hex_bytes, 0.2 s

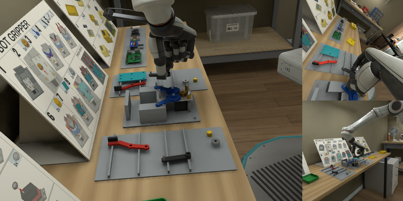R 9 398 824, -1 100 -2, 33 2 94, 0, tips 24 52 155, 26 79 157, 9 64 89, -14 61 80, -31 59 72. Camera 1255, -4 50 87, 100 9 0

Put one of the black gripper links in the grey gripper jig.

7EE66F75B8128119B2FFF800800800800800800800800800800800800800800800
